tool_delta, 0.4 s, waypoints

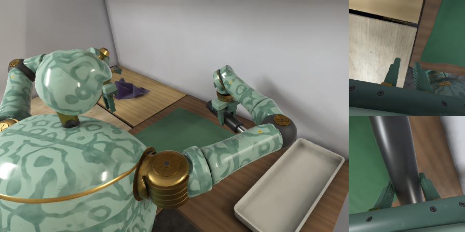R 191 565 731, 14 99 10, 87 -17 47, 49. L -297 488 749, 0 100 1, 69 1 -72, 28. Base. Camera 631, -3 59 81, 100 6 0

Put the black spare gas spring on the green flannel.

R542428487505495552490 L499500500 B500500500
